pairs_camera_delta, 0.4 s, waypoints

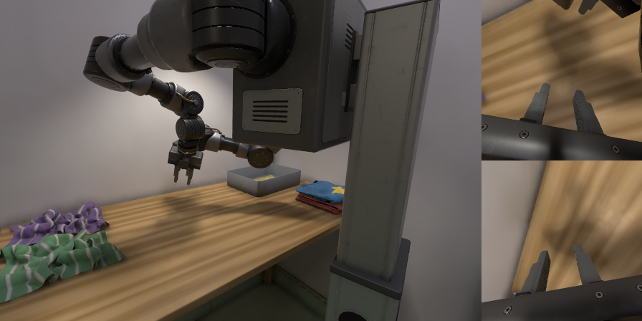R -243 43 1003, -24 88 41, 92 34 -18, 37. L -213 70 868, -25 83 50, 97 20 14, 36. Base. Camera 391, 2 -98 -21

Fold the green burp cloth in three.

R: position x=+0 y=+0 z=+0 rotation rx=+0.0 ry=+0.0 rz=+0.1 | L: position x=+1 y=+0 z=+0 | base forward=+0 left=+0 turn_left=+13.7
